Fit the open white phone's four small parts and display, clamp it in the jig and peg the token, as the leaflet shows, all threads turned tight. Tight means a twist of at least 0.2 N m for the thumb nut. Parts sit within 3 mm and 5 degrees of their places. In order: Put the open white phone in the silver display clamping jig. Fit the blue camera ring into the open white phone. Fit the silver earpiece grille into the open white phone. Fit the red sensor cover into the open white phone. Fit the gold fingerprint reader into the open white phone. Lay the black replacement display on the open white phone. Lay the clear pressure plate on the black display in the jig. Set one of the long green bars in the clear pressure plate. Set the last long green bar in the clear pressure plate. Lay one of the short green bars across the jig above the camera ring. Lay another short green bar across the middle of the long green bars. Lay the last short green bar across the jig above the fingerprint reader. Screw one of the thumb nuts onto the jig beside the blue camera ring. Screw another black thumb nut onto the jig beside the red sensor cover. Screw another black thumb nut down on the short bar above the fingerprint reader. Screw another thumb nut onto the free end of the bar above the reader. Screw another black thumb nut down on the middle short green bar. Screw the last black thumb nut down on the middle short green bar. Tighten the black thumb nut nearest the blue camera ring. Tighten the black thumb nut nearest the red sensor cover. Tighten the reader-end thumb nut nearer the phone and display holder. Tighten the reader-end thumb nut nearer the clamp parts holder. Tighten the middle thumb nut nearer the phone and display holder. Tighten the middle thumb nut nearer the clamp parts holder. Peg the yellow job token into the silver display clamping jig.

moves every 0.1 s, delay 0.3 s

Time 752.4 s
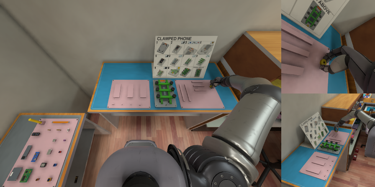C559 R639647354500600500543500590016t512521605i520551606m506549606r492534555e593563282 E500559

R500488500t501512497
R499485499t501509498i499494498m500497498r500500498
Rr500500498
R499493499r500500498
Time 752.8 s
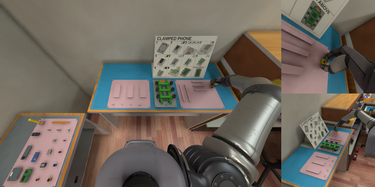C560 R638646353500600500543500590014t512524604i520552606m505549605r492534552e592562281 E500559

Rr500500498
R499498500
Rm500497499r500501498
hold
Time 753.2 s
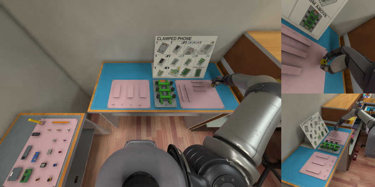C560 R638643353500600500543500590014t512524604i520551605m505549605r492534550e592560281 E500559

hold
hold
Rr500501499e503502497
Re507504492
hold
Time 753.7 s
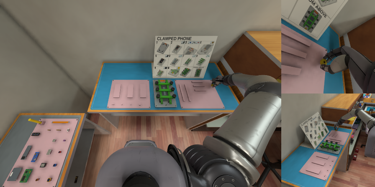C560 R638643354500600500543500590014t512524604i520551605m505549605r492535548e592560281 E500559

R499499499e509506490
Re510508490
Re511509487
Re509508488
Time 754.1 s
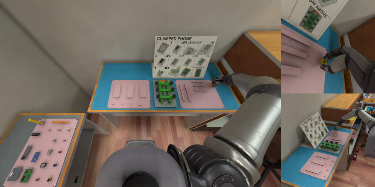C560 R638643354500600500543500590014t512524604i520551605m505549605r492536547e594561279 E500559

Re510511488
R499494499
R499488499
R497475499500501500500
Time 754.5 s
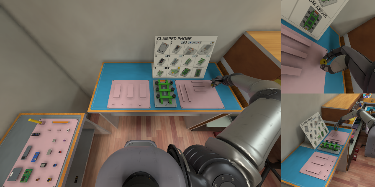C560 R638643354500600500543500590014t512524604i520551605m505549605r492536547e597563275 E500559

R493463498500504500500
R487458495500509500500
R480459492500516500500
R476468488500521500500e471443509
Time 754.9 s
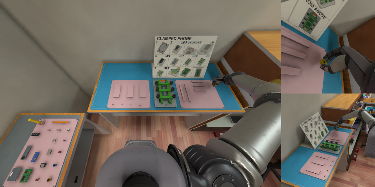C560 R638639353500600500544500590014t512524604i520551605m505549605r492536547e598560273 E500559

R475476487500524500500e460447519
R474485486500526500500t502511497i499493498m500496499r500501500e451455526
R474492486500526500500t502509498i499494498m500497499
R473496486500526500500
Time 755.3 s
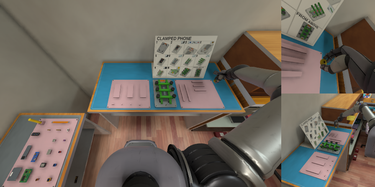C560 R631626351500600500561500579014t512524604i520551605m505549605r492536547e591542275 E500559

R473498487500526500500
R473498487500526500500
R472499487500526500500
R472499487500526500500
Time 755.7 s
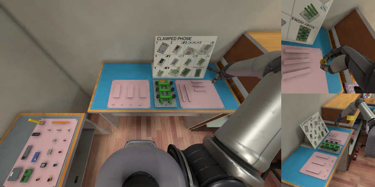C560 R623625347500600500581500559014t512524605i520551605m505549605r492537547e573532285 E500559

R472500487500526500500
R472499487500526500500
R472499487500525500500
R471499488500525500500
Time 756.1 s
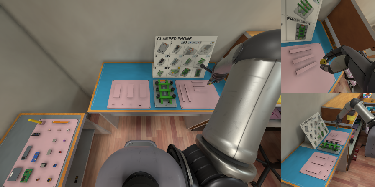C560 R615624343500600500593500536014t512524605i520551605m505549605r492537547e557530291 E500559

R471499488500525500500e476500504
R471499488500525500500e478501503
R472499487500525500500e481501502
R472499487500525500500e482501502
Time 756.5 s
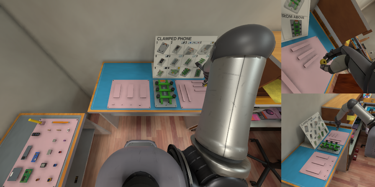C560 R606624340500600501600500508014t512524605i520551605m505549605r492537547e547530293 E500559

R472499487500525500500e483502502
R472499487500525500500e484502502
R471499488500525500500e486503501
R471499488500526500500e491501500
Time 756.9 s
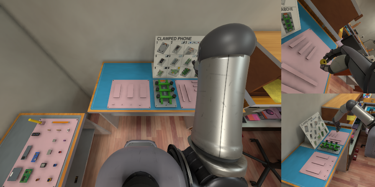C560 R597624336500600501598500480014t512524605i520551605m505549605r492537547e541530293 E500559

R472499488500526500500e493501500
R472499487500525500500e494500500
R472499487500525500500
R472499487500525500500
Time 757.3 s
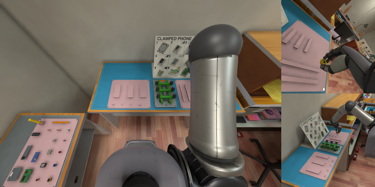C560 R587624332500600501587500450014t512524605i520551605m505549605r492537547e537530294 E500559

R471499488500525500500
R472499488500525500500
R472500487500525500500
R472500487500525500500
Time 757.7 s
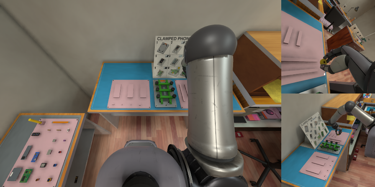C560 R580624328501600501572500430014t512524605i520551605m505549605r492537547e534531294 E500559

R472500487500525500500
R472499487500526501500
R472499488500526501500
R472499488500526500500
